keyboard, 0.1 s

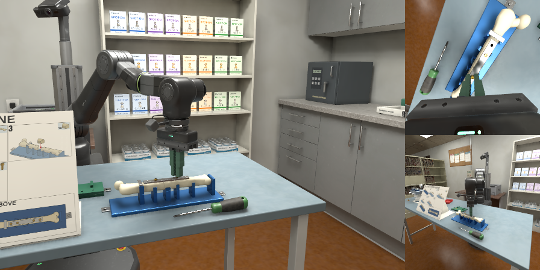R -69 291 844, -1 100 0, -81 0 59, 7. Base. Camera 1227, 0 21 98, 100 -1 0

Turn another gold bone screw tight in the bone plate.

> e11 x7
